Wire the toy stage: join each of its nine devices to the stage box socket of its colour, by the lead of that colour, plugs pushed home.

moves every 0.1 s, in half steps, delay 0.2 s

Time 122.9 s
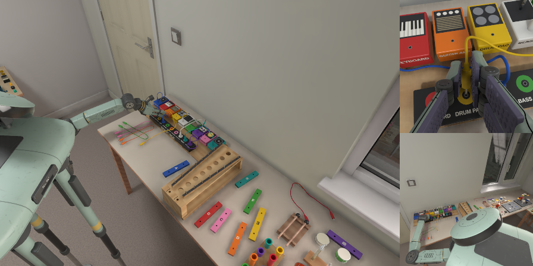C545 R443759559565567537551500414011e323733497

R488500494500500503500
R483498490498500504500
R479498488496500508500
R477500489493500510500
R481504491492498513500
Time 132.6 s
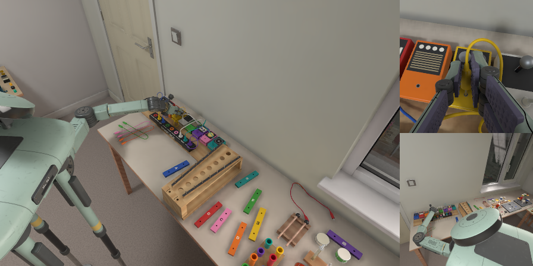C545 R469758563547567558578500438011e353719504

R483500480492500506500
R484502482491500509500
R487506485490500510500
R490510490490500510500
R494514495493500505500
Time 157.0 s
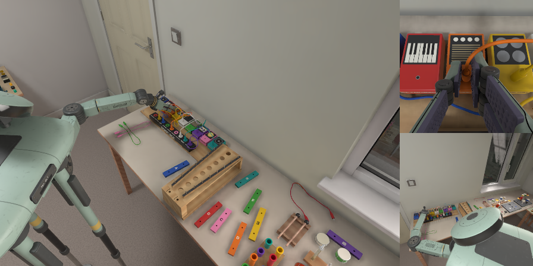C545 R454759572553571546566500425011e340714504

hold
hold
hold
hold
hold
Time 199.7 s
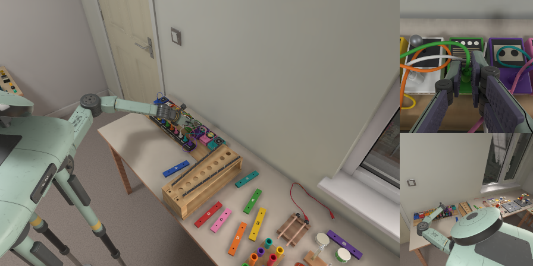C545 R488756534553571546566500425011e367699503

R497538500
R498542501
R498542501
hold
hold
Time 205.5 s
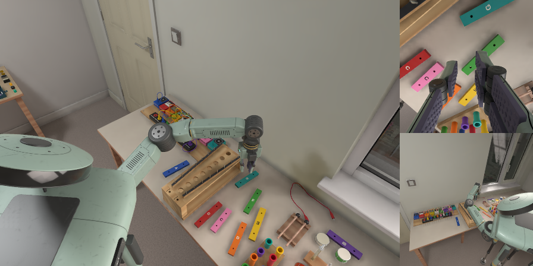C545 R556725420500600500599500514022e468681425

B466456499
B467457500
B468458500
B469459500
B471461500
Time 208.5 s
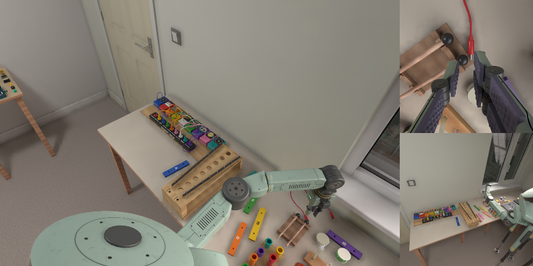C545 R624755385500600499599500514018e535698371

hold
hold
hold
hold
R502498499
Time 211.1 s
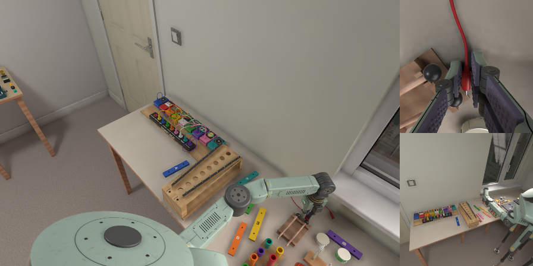C545 R624772390500600500599500516011e536707371

hold
R500478503
R497452507501502502500
R490422514506508501500
R480408520510516500500
R464392533516526501500
R452388539521536502500
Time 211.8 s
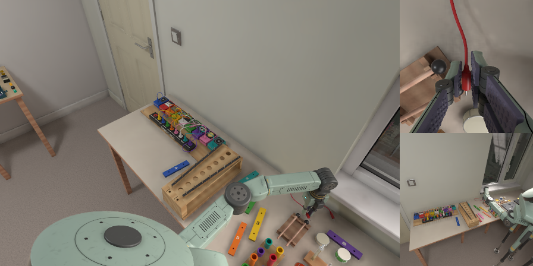C545 R624764391500600501599500514011e535703371

R444386545524542500500
R439388546526544499500
R444386542528548495500
R453380534533554491500e404438527
R461376525534560486500e402462531
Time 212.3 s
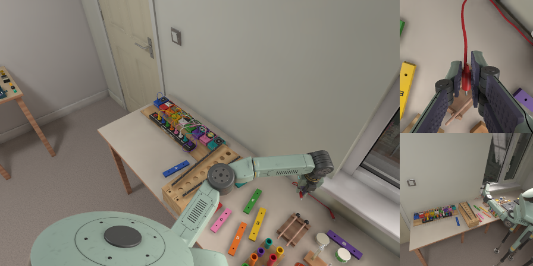C545 R611735402504598521598499482011e519684380

R465372520534562483500e400492535
R469372515533562477500e397500532
R470372509527562473500e397500525
R470368507523558471500
R472366505519554472500
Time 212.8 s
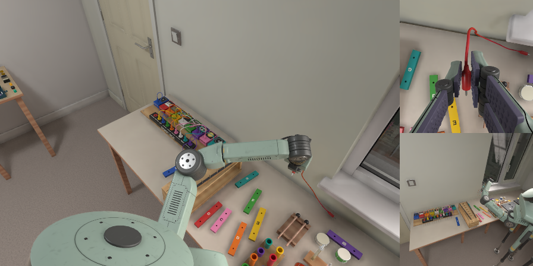C545 R601702408535585539575500434011e493676388

R473366507516548474500
R471366511511544475500
R467368512508540477500
R464368511505540477500e494504502
R459370512505540477500e504500499
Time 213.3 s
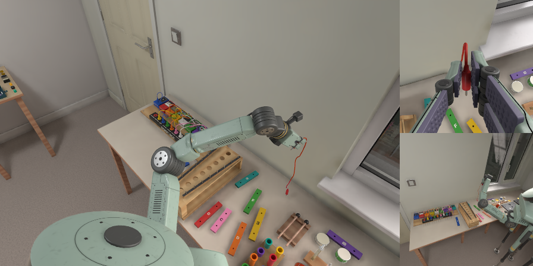C545 R593667410569566528537500407011e474675390

R452380512504536478500e508492497
R435398509501524484500
R419422507500510493500
R393452508500504497500
R378480511
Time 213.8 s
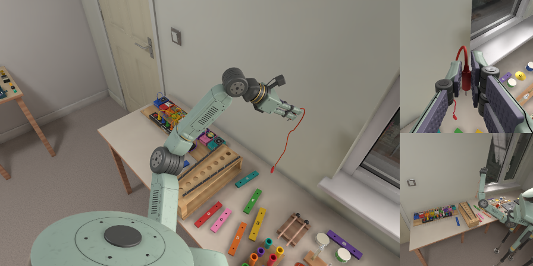C545 R580635413586551505506500400011e474673390

R379500513
R391508509e434526501
R417512505e454524501
R440512506
R468508503
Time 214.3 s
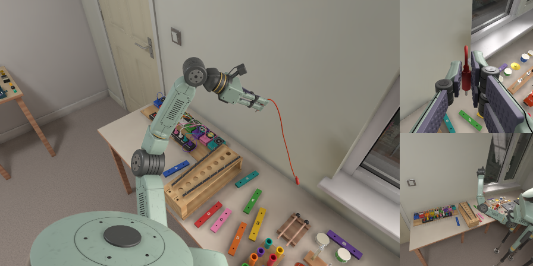C545 R551629415587549504504501400011e456675389

hold
hold
hold
hold
hold
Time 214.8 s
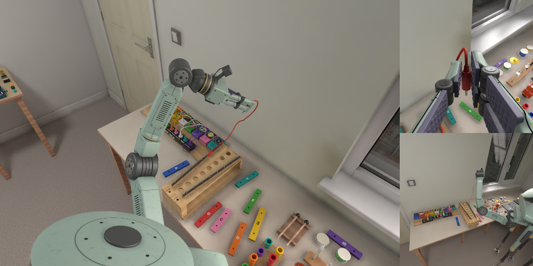C545 R543630415587550503504500400011e451678389

hold
B501501500
B503504500
B506508500
B510513500
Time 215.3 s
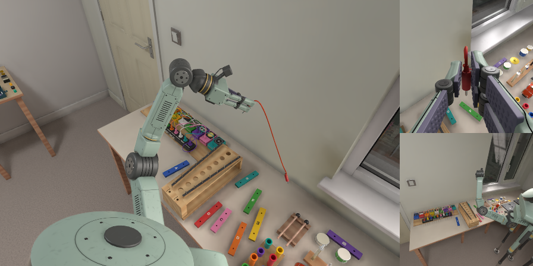C545 R543630416586550504504500400011e451678389

B513517500
B515521500
B518524500
B521527500
B523530500
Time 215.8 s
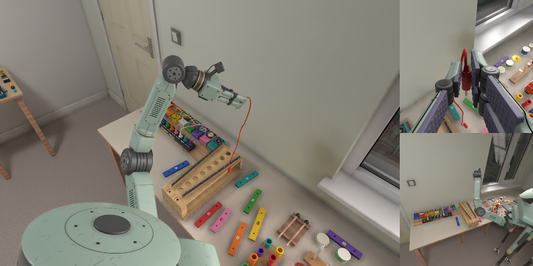C545 R536630422586550504504500400011e445678395

B525533500
B527536499
B529538500
B531541500
B532543500
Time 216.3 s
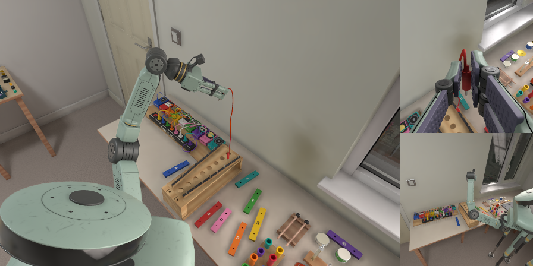C545 R521630435586550504504500400011e430677408

B532544499
B533545500
B535546500
B536547500
B535546500
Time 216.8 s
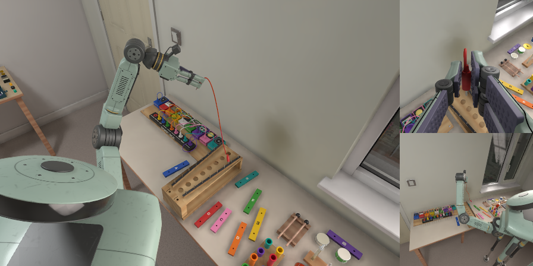C545 R500630453586550503504500400011e409678427

B534545500
B534544500
B534545499
B533544500
B531542500
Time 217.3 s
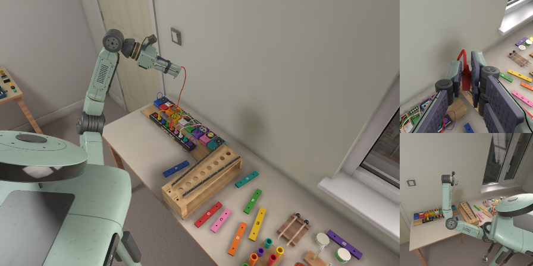C545 R478630473586550503504500400011e387678447

B530540500
B527536500
B526534500
B524532500
B522529499
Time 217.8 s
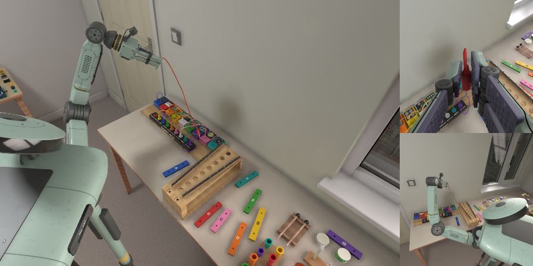C545 R458630492587550503504500400011e367678465

B519525500
B516521500
B513517500
B511514500
B508510500
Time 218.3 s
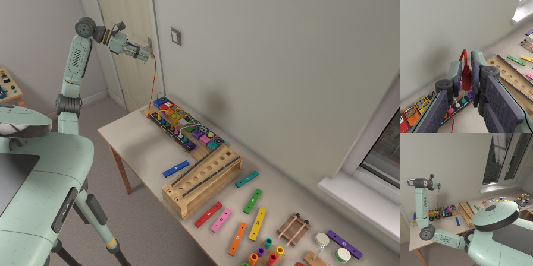C545 R444630504587550503504500400011e353678477

B504507500
hold
hold
hold
hold
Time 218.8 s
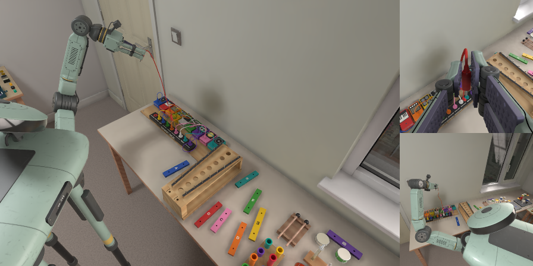C545 R440630508587550503504500400011e349678481

hold
hold
hold
hold
hold
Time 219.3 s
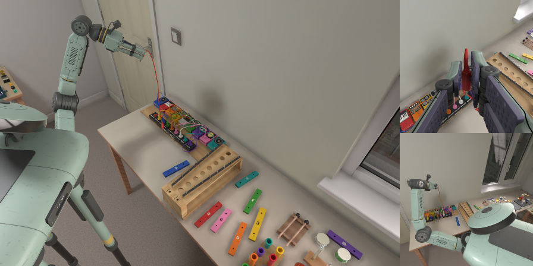C545 R440630507587550503504500400011e349678481

hold
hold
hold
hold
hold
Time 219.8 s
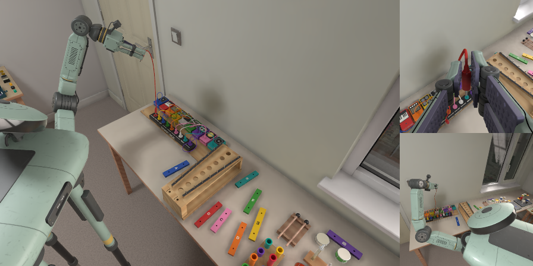C545 R440630507587550503504500400011e349678481

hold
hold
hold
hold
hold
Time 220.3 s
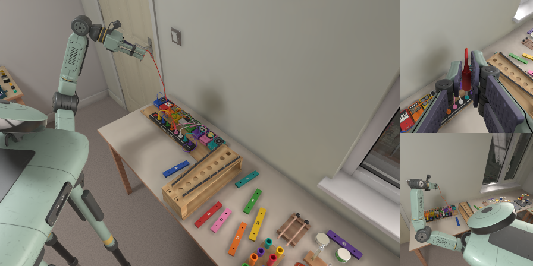C545 R440630507587550503504500400011e349678481

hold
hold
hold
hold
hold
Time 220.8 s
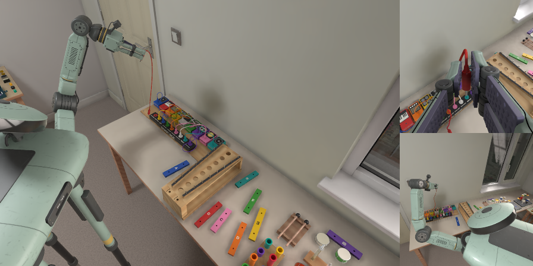C545 R440630507587550503504500400011e349678481

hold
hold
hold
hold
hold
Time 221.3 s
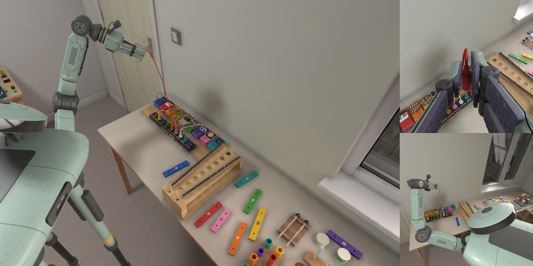C545 R440630507587550503504500400011e349678481

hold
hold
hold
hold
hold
